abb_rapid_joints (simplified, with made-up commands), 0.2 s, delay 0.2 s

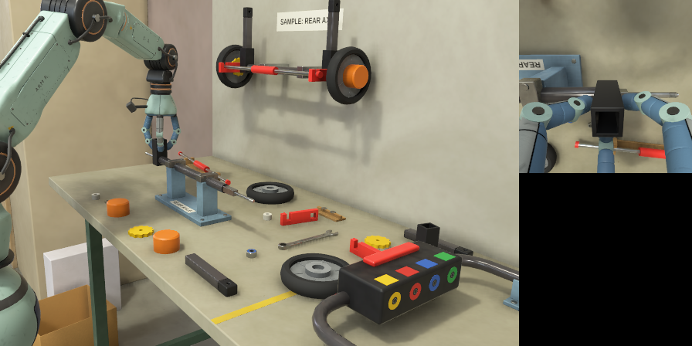R joints -32 27 75 -6 70 -25, 467 293 140, -3 -1 -100, 51 86 -2, 31, tips 0 -23 145, 23 14 146, -17 10 146. Torso joints 157. Base. Camera -125 -966 422, 58 77 -25, 80 -60 2
MoveAbsJ [-32.4,27.0,74.6,-6.0,70.5,-25.4], v10, fine, tool0;
g_MoveTo 30.6;
Set_thumb [0.0,-23.2,145.4];
Set_index [23.4,13.8,145.9];
Set_middle [-16.5,10.4,145.7];
Set_torso [157.0];
Set_base [0.0,0.0,0.0];

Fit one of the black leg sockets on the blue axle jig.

MoveAbsJ [-32.4,27.1,74.5,-6.1,70.6,-25.4], v10, fine, tool0;
g_MoveTo 60.2;
Set_thumb [0.0,-36.5,146.3];
Set_index [34.4,19.4,146.8];
Set_middle [-31.9,18.6,146.7];
Set_base [0.1,0.0,0.0];
